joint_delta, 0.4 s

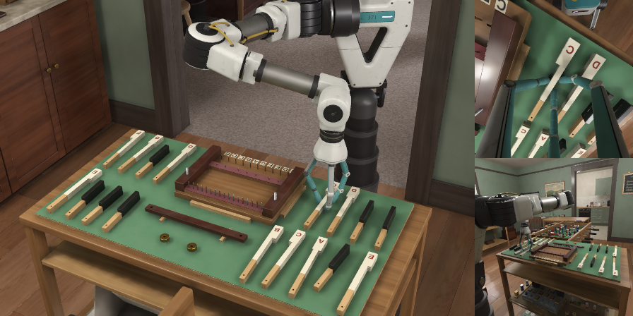R joints 102 52 -112 129 85 -76 19, 467 -189 24, -1 -2 -100, 54 84 -2, 23, tips 0 -17 199, 16 9 199, -16 9 199. Torso joints 343. Base. Camera 1845 -456 1072, -84 2 -54, 4 100 -3

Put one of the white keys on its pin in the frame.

R500498499499501498501482t500510498i490494498m510494498 B500500500
